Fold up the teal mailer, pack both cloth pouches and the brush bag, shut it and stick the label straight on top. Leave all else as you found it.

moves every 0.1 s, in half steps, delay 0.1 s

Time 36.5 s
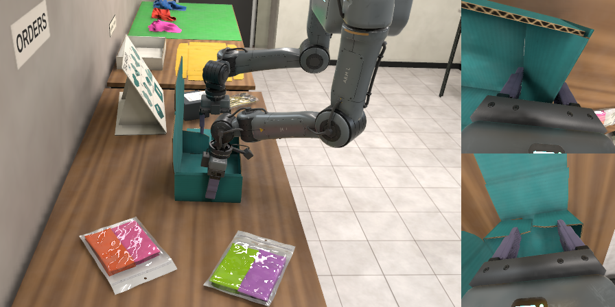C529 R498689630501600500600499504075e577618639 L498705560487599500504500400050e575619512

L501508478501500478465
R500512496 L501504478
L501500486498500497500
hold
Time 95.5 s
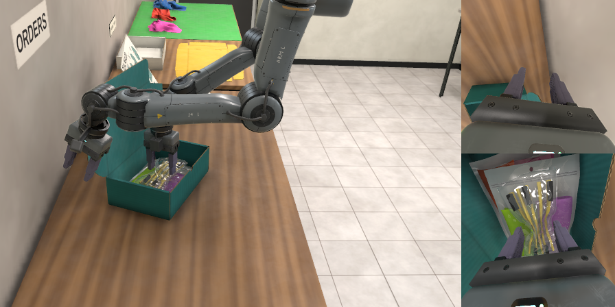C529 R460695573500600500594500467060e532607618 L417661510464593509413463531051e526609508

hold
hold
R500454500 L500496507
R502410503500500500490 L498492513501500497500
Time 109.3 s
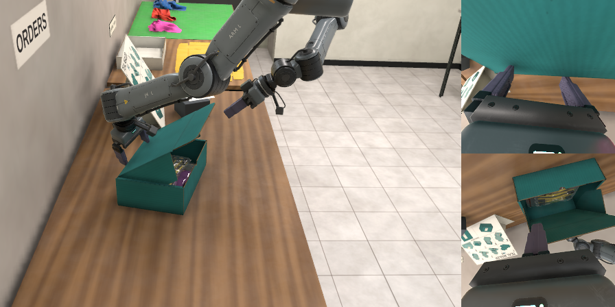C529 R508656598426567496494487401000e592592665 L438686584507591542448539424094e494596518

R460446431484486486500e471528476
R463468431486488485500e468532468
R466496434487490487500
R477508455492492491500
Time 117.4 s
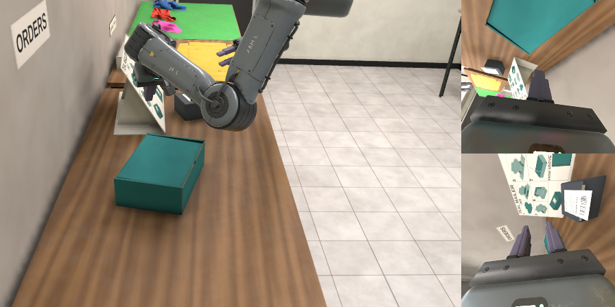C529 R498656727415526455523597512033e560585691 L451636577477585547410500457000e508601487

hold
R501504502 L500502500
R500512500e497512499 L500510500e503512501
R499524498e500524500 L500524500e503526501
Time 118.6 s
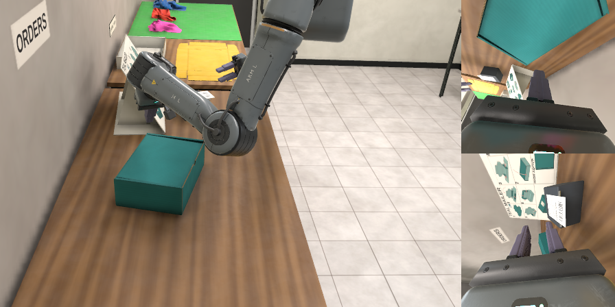C529 R498674727415526455523597512033e558602690 L451654577477585547410500457000e510618487

R500538500e503538501 L500538500e498540501
R500540500e500540500 L500540500e500540500
R500540500e500540500 L498540501e500540500
R500540500e500540500 L500540500e500540500
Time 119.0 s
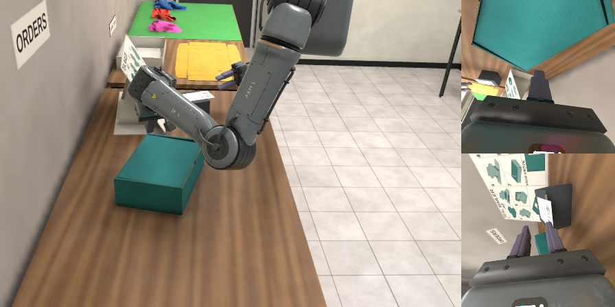C529 R498682727415526455523597512033e558611690 L451662577477585547410500457000e510626487

R501532502e507536503 L500532500e496538500
R501520502e511526507 L500520500e492532502
Re508510505
hold
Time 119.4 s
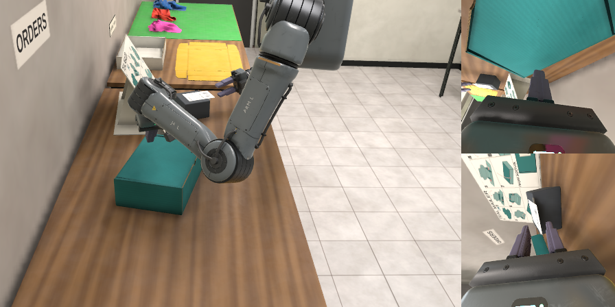C529 R498690727415526455523597512033e559618691 L450670577477585547410500457000e509635487

hold
hold
hold
R470510486
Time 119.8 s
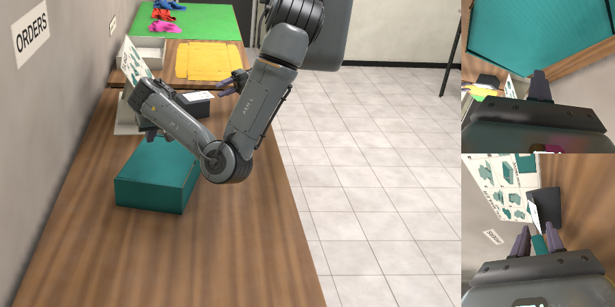C529 R498690727415526455523597512033e559618691 L450670577477585547410500457000e509635488

R444516473501500502489
R448514473
R472510484
R490506495
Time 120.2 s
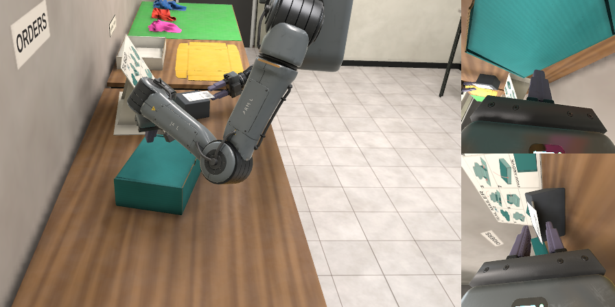C529 R489692723414525455522597512033e556620690 L450670577477585547410499457000e509635488

R497502499
hold
R501500502500500500478
hold
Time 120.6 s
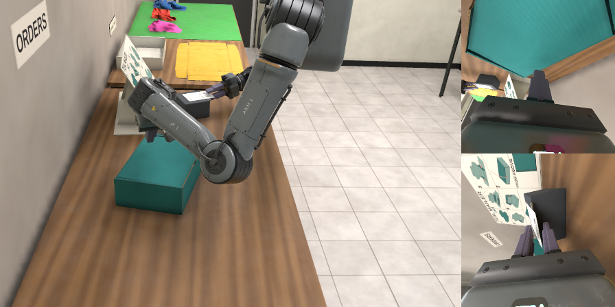C529 R488693722414526455523597512022e555620690 L450670577477585547410500457000e509635488

R500500500
hold
R503502501
R510474505502500496500
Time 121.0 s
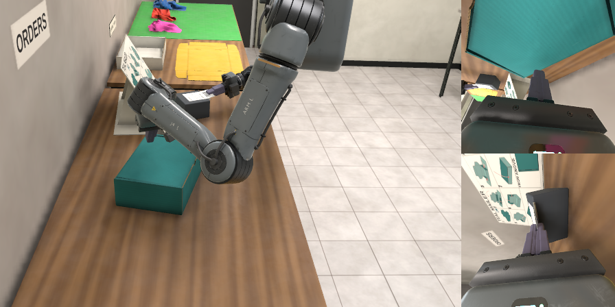C529 R488692722414524455521597511002e555620690 L450670577477585547410500457000e509635488

R519446512
R521452511
hold
L498500497500500500500
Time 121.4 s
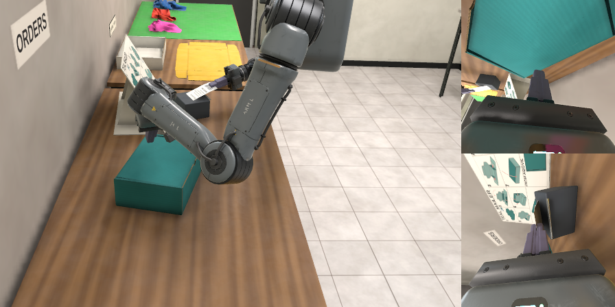C529 R491684724415526455523597513000e561612697 L451670578477585548410500457000e509635488

hold
hold
L501500502
R501500502
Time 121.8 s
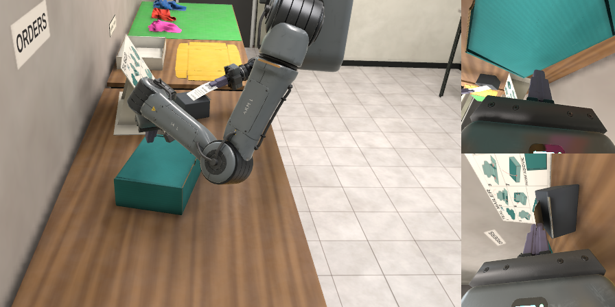C529 R490684724415526455523597512000e561612697 L450670577477585548410500457000e509635487

R501500502
hold
hold
R506482480500502500500e519450535
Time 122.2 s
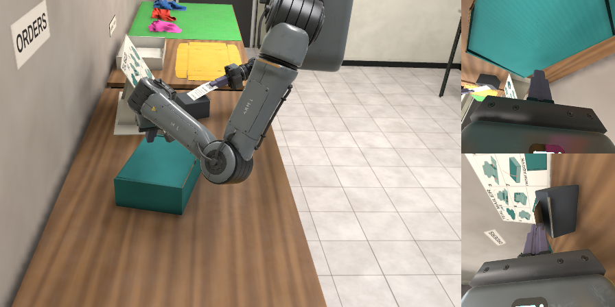C529 R491684724415526455523597512000e561612697 L450670577477585548410500457000e509635487

R516464457500506500500e531400566
R527458453500508500500
R526456439500510500500
R523454423500512500500
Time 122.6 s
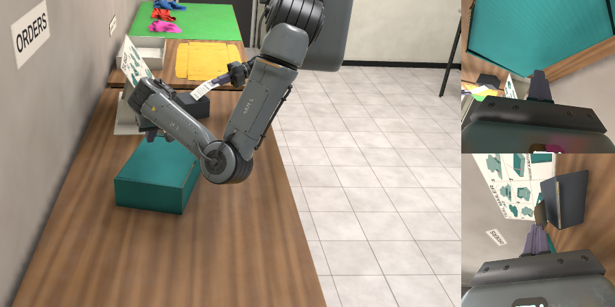C529 R493679718413526457523597512000e565595707 L450670577477585548410500457000e509635488

R511466411500514500500
R495482404498512501500
R482494398498512501500
R477500397498512501500
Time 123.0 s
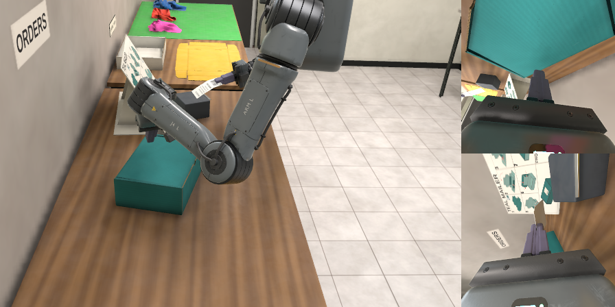C529 R496671701409526467524596510000e564578713 L451670577477585548410500457000e509635488

R477502397500512500500
R478502399500512500500
R476500400500512500500
R476500400500510500500
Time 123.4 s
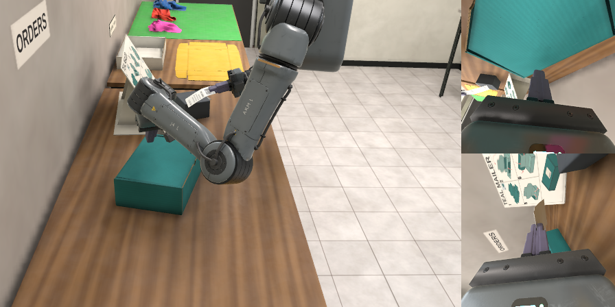C529 R490671676406526477525597507000e565582712 L450670577477585548410500457000e509635488

R479502400500512500500
R479502400498512501500
R476500400498512501500
R476500400500512500500e506582452
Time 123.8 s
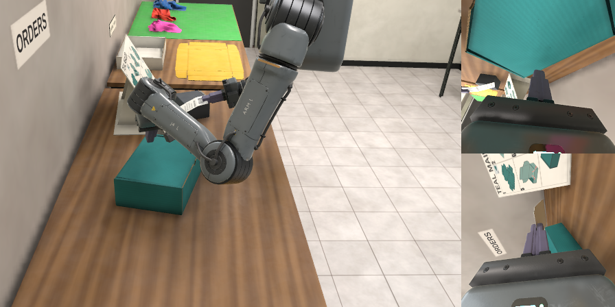C529 R485671653404526486525597504000e568595706 L451670577477585548410500457000e509635488

R477500401500512500500
R477502401500512500500
R478502399499512498500
R478502399499512498500
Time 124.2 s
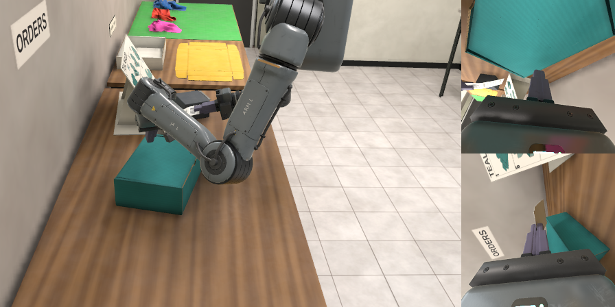C529 R480671631403525495525597502000e570614693 L450670577477585548410500457000e509635488

R477502401500512500500
R477502401500512500500
R478502399500512500500
R479504400500514500500e507552366
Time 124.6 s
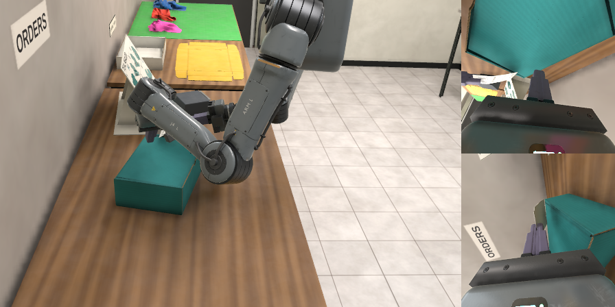C529 R475671612403526503526597500000e571632670 L450670577477585548410500457000e509635488

R481518404500514500500e506538365
R485536411500512500500e502526370
R494552433500508500500e510510393
R506562461500504500500e510502428
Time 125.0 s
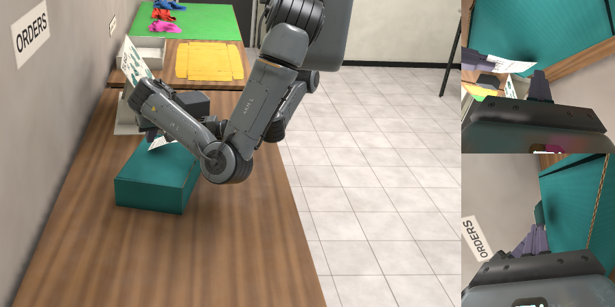C529 R471674590404526513525597497000e571641640 L450670577477585548410500457000e509635488

R511546484
R504518495499500498500
hold
hold
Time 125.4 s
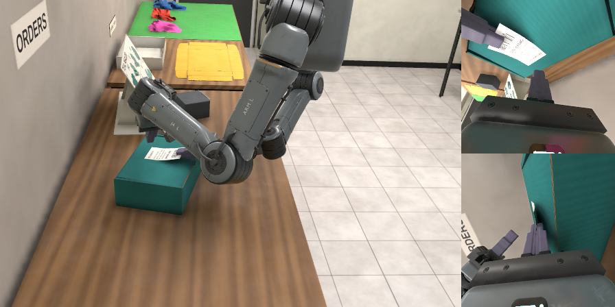C529 R471685582405526516525597496000e572641630 L451670577477585548410500457000e509635488

hold
hold
hold
R499502498
hold
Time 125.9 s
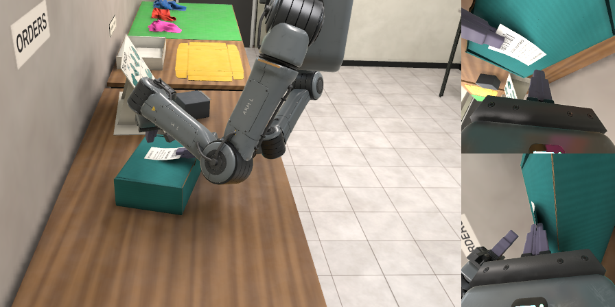C529 R471685582405526516526597496000e572641630 L450670577477585548410500457000e509635488

hold
hold
L513530525
L525560548
L525568545502500499500
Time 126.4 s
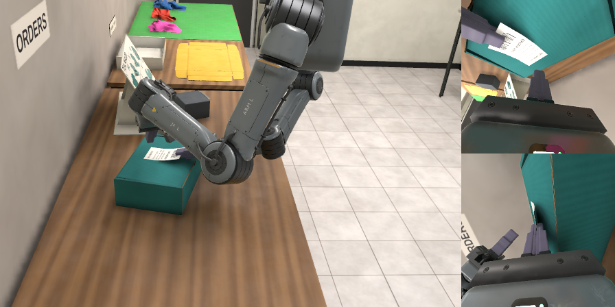C529 R471685582405526516526597496000e572641630 L451673579477585548410500457000e510636488

R501500502 L514562527
L505548509
R499500498500500500512 L503532501
L500514500
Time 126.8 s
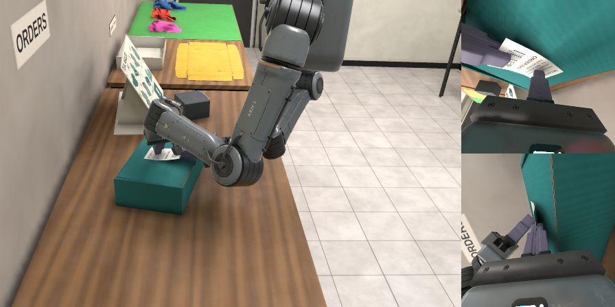C529 R471685582405526516526597496000e572641630 L455686586478585548410501457000e515638489

L500514500
hold
hold
hold
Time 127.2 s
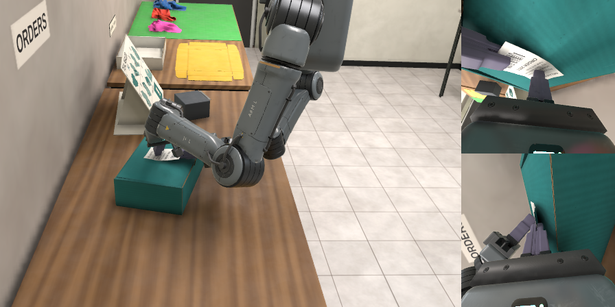C529 R471685582405526516526597496008e572641630 L455686586477584549410501457000e515638489

R507498500
R528490497
R556484492e552484494 L500510500
R582488488e573476488 L500500500
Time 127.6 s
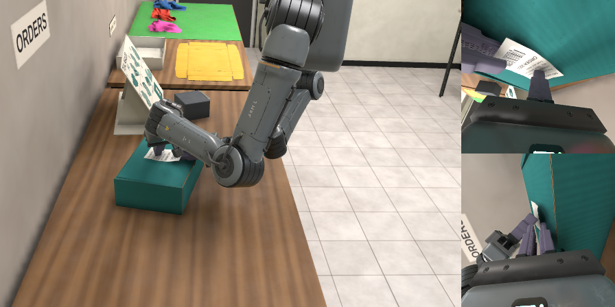C529 R473684582405526516526597496012e574641630 L455686586477584549410501457000e515638489

R590504487e576472482 L496490500
R551540492e538484474 L480488505
R506568499 L462492507
R482548504 L465508505
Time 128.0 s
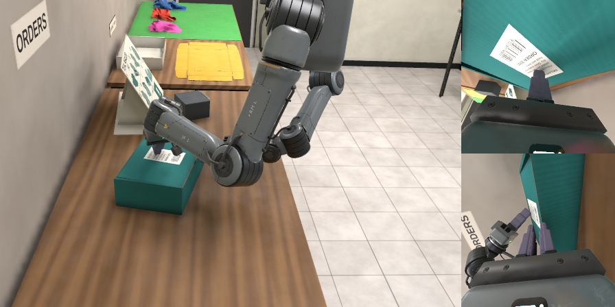C529 R490686579405527516526596496012e587636626 L454685586478585548410501457000e514638490

R485516502 L485518502
L503518501
R500502500 L507514500
R500500500500500500500 L520514497
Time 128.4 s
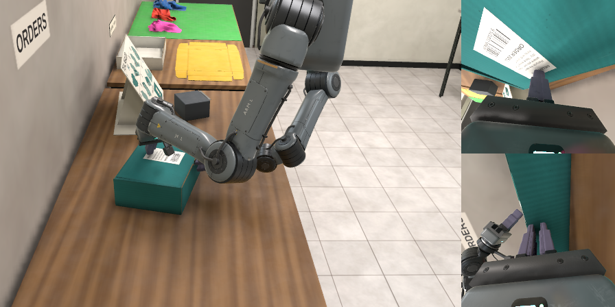C529 R487693579405526516526597496012e585637624 L448686587477584549410500457000e511637492

L535512495
L554514493
L566514490
L574514490
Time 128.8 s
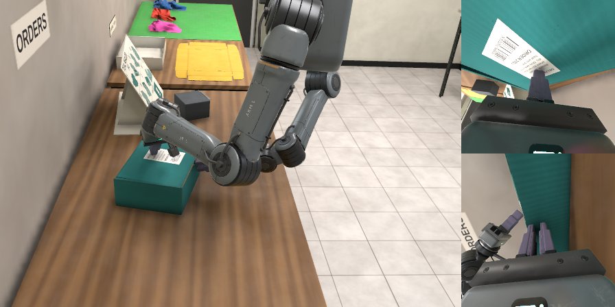C529 R487693579405526516525597496012e585637624 L453686586476584549410499456000e515638489

L573514488
R498500501 L569512490
L565512491
L554510493
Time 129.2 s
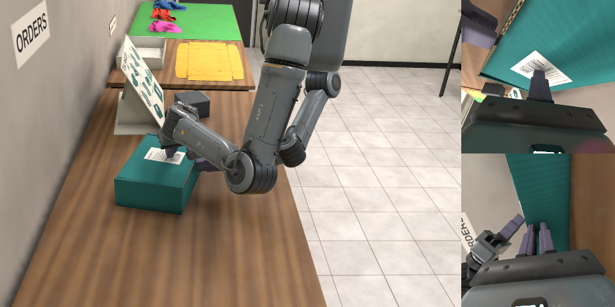C529 R487693579405526516525597496012e585637624 L466687584476584549410499456000e523638483

L545508493
L524490497
R503498501 L501468494
R528486507 L486440473
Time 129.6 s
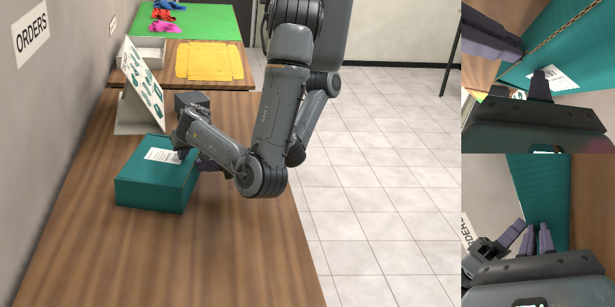C529 R487693579405526516525597496012e585637624 L474687583477584548410500457000e528638480

R554472516500500500540 L485426446499500498540
R560464533500500500540 L487434421499500498540e471478461
R547458551500500500540 L480444409500500500540e452452422
R534454559500500500540 L474448404500500500540e440426394
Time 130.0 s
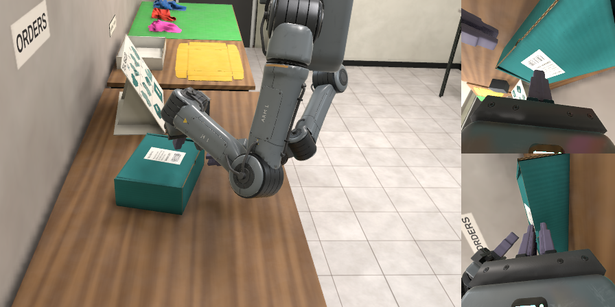C529 R495688582405526516526597496012e592634630 L471673575477584548410500457000e524636476

R530454561501500502540 L476448404499500498540e444410389
R531460554501500502540 L483454414499502498540e471420410
R524468544500502500540e535468535 L485462429499502498540e488432430
R513482525500502500535e529476513 L492478460500500500536e494458459
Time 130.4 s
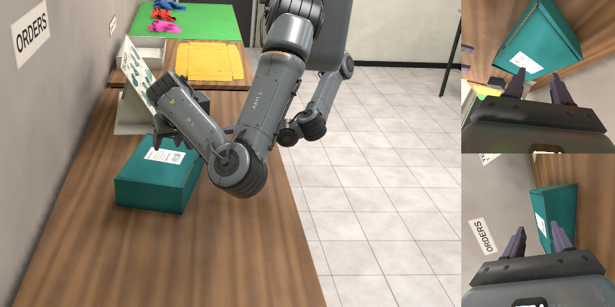C529 R503677596405526515526597496059e599628646 L466661552477585548410500457058e514619454

R504494507 L496492486
hold
hold
hold
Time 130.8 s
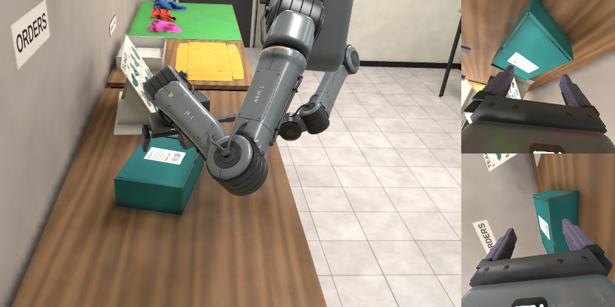C529 R505675599405526516526597496094e602625647 L465658547477585548410500457094e514614449

hold
hold
hold
hold
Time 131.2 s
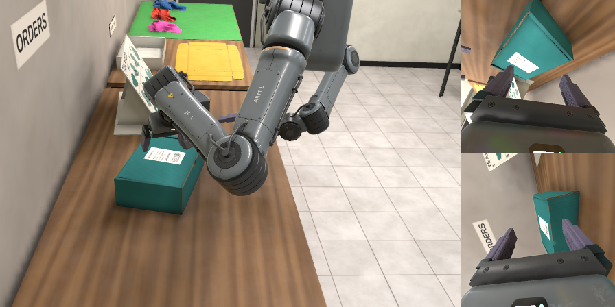C529 R505675599405526516526597496094e602625647 L465658547477585548410500457094e514614449

hold
hold
hold
hold
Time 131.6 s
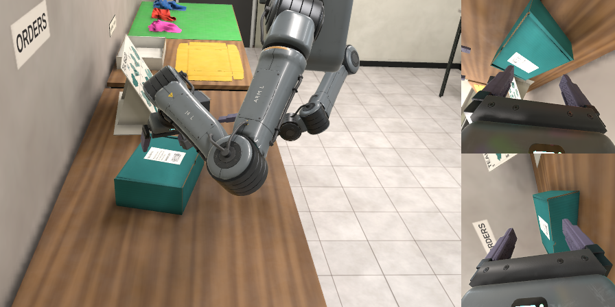C529 R505675599405526516526597496094e602625647 L465658547477585548410500457094e514614449

hold
hold
hold
hold
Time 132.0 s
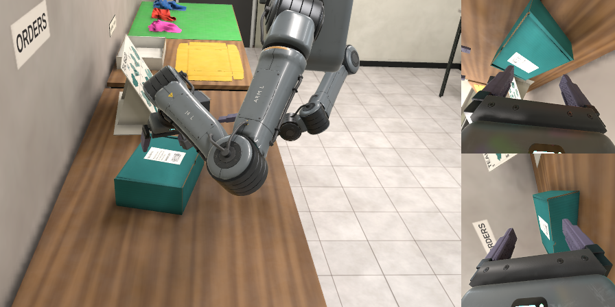C529 R505675599405526516526597496094e602625647 L465658547477585548410500457094e514614449

done
